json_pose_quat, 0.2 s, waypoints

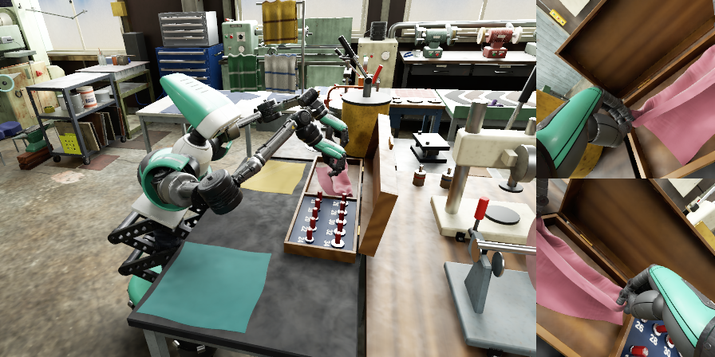R 665 -116 85, 6 0 -100, 100 8 5, 0, tips 16 68 111, 22 46 121, 5 40 117, -10 43 56, -22 42 51. L 681 99 84, 8 -1 -100, -98 15 -8, 0, tips 15 -47 121, 23 -55 125, 6 -53 124, -10 -43 56, -22 -42 51. Base. Camera 633 -1125 606, -16 87 -47, 99 16 -3
{"right": {"position": [0.665, -0.116, 0.085], "rotation": [0.021, 0.679, 0.734, 0.018], "gripper": 0.000, "thumb": [0.016, 0.068, 0.111], "index": [0.022, 0.046, 0.121], "middle": [0.005, 0.040, 0.117], "ring": [-0.010, 0.043, 0.056], "little": [-0.022, 0.042, 0.051]}, "left": {"position": [0.681, 0.099, 0.084], "rotation": [0.028, -0.650, 0.759, -0.030], "gripper": 0.000, "thumb": [0.015, -0.047, 0.121], "index": [0.023, -0.055, 0.125], "middle": [0.006, -0.053, 0.124], "ring": [-0.010, -0.043, 0.056], "little": [-0.022, -0.042, 0.051]}, "base": [0.000, 0.000, 0.000]}

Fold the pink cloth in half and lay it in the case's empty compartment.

{"right": {"thumb": [0.019, 0.074, 0.106], "index": [0.020, 0.037, 0.117], "middle": [0.005, 0.039, 0.116], "ring": [-0.011, 0.043, 0.055], "little": [-0.021, 0.041, 0.051]}, "left": {"position": [0.681, 0.098, 0.085], "thumb": [0.020, -0.076, 0.104], "index": [0.019, -0.034, 0.115], "middle": [0.004, -0.037, 0.114], "little": [-0.021, -0.042, 0.051]}}
